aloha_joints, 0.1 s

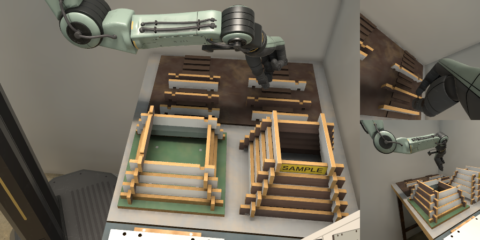R joints 30 16 83 31 -72 -81, 635 -207 145, 22 -24 -94, 74 67 1, 1, tips 19 41 149, 21 71 150, 8 52 90, -13 48 79. Torso joints 835. Base. Camera 160 -864 818, 22 65 -73, 94 -34 -2
[0.528, 0.280, 1.456, 0.549, -1.259, -1.415, 0.01, 0.019, 0.041, 0.149, 0.021, 0.071, 0.150, 0.008, 0.052, 0.090, -0.013, 0.048, 0.079, 0.835, 0.000, 0.000, 0.000]

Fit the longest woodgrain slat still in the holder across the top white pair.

[0.503, 0.369, 1.247, 0.620, -1.184, -1.606, 0.01, 0.020, 0.041, 0.149, 0.022, 0.070, 0.150, 0.008, 0.052, 0.089, -0.013, 0.048, 0.080, 0.835, 0.000, 0.000, 0.000]
